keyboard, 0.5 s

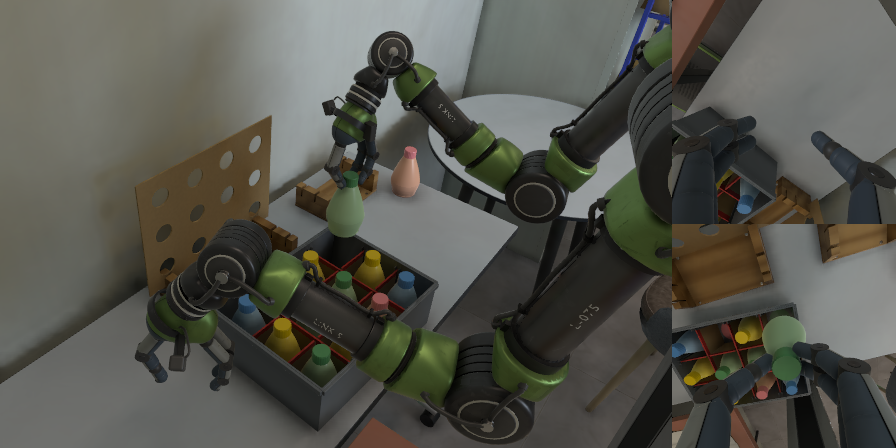R 75 631 950, 0 100 1, 72 -1 69, 20, tips 0 -19 145, 12 18 146, -12 20 146. L -152 712 546, 0 100 0, -100 0 -2, 60, tips 0 39 146, 12 -38 147, -12 -38 146. Base. Camera 898, 5 62 79, 100 -8 0

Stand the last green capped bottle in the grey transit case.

R> a1 s2 x15 middle 0 -1 -1
